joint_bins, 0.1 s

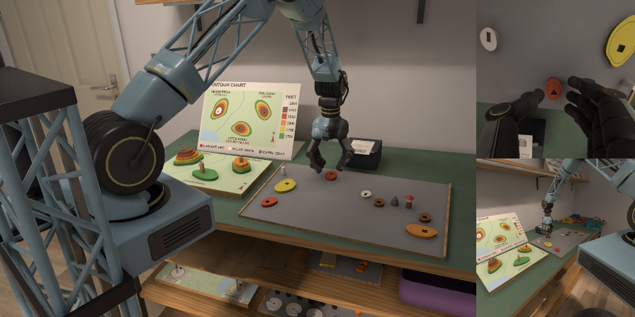R joints 8 51 15 92 -18 40 -97, 789 38 61, 0 0 -100, -40 92 0, 40, tips 0 -33 176, 30 30 178, 0 31 178, -30 30 178. Torso joints 566. Base. Camera -219 -661 661, 59 69 -42, 73 -68 -9

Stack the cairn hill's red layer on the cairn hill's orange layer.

128 129 128 128 128 127 128 55 128 127 128 128 128 128 128 128 128 128 126 128 128 128 128 128
